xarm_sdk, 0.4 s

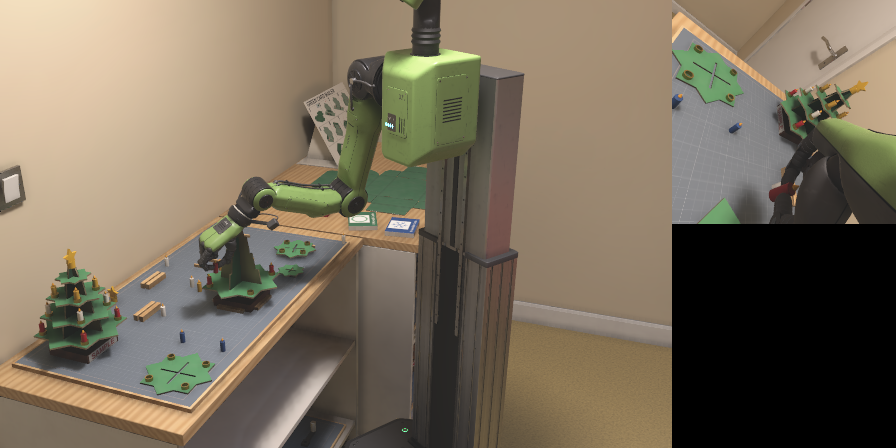R 490 -265 142, 9 -29 -95, 99 10 6, 1, tips 18 34 106, 19 57 108, 6 44 64, -10 42 57. Base. Camera 1162 1297 949, -51 -77 -38, -83 56 -1
arm.set_servo_cartesian([489.6, -264.9, 142.0, 176.3, 17.4, 94.4])
arm.set_gripper_position(13)
arm.move_thumb(17.7, 34.1, 106.0)
arm.move_index(19.0, 56.7, 108.1)
arm.move_middle(6.0, 44.5, 64.5)
arm.move_ring(-9.9, 42.2, 57.4)
base.move(0.0, 0.0, 0.0)

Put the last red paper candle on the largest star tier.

arm.set_servo_cartesian([429.1, -227.0, 112.3, 177.9, 14.5, 97.8])
arm.set_gripper_position(0)
arm.move_thumb(17.9, 36.8, 104.7)
arm.move_index(19.6, 52.5, 106.2)
arm.move_middle(6.0, 44.6, 64.5)
arm.move_ring(-9.8, 41.5, 58.1)
